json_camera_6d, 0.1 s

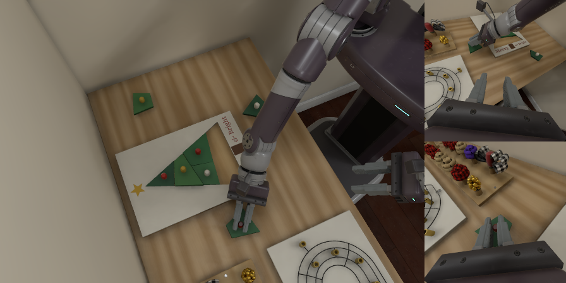R 72 211 848, -17 95 26, -97 -20 10, 15. L 332 86 754, -73 13 67, 22 -89 41, 37. Camera 892, 0 -42 -91
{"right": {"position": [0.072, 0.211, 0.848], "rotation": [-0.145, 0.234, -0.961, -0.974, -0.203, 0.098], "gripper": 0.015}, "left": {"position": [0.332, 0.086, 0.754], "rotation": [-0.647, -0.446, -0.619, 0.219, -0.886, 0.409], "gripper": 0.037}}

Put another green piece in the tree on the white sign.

{"right": {"position": [0.069, 0.188, 0.827], "rotation": [-0.146, 0.222, -0.964, -0.972, -0.213, 0.098], "gripper": 0.000}, "left": {"position": [0.332, 0.086, 0.754], "rotation": [-0.647, -0.446, -0.619, 0.219, -0.886, 0.410], "gripper": 0.037}}
